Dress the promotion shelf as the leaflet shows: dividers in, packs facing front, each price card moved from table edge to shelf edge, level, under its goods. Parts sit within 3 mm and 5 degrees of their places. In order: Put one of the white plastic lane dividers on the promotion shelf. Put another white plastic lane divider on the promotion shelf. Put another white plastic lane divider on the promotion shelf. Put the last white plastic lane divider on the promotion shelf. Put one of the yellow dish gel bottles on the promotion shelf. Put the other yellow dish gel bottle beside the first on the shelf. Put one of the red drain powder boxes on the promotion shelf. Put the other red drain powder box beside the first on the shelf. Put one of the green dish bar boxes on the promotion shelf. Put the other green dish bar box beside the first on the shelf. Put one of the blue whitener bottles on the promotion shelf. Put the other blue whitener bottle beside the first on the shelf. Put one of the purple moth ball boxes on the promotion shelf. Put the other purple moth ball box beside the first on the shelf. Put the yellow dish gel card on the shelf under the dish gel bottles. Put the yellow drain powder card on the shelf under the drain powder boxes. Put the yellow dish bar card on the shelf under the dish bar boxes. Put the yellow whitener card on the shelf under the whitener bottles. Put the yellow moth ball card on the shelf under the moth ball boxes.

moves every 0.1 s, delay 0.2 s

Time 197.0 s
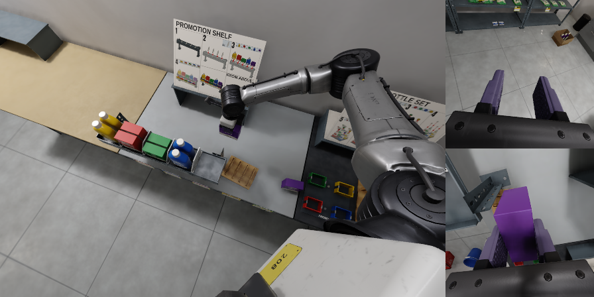C569 R506667337500600501538499593038e583594339 L359631106429546447435487575044e429546096 E460569

R468500456500498500500
R473513462
R479524471e472518493
R488526483e482514494
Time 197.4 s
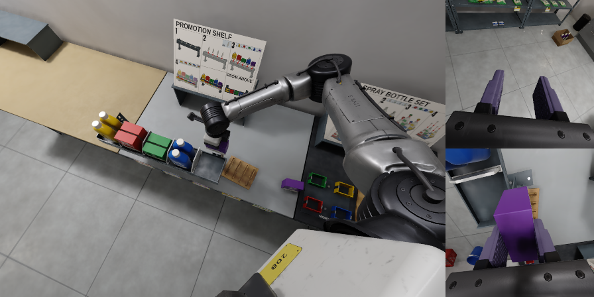C569 R494664320501600500535499594038e569600339 L359631106429546447435487575044e429546096 E460569

R495521493
R499512499
R500504500
hold
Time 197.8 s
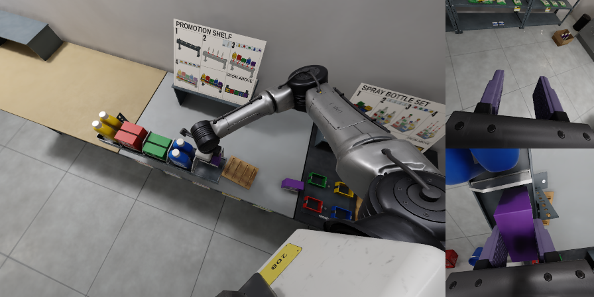C569 R487674309501600500535500594038e560606337 L359632106429546447435487575044e429546096 E460569

hold
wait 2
R501502500500499500500
R501504499
R501505499
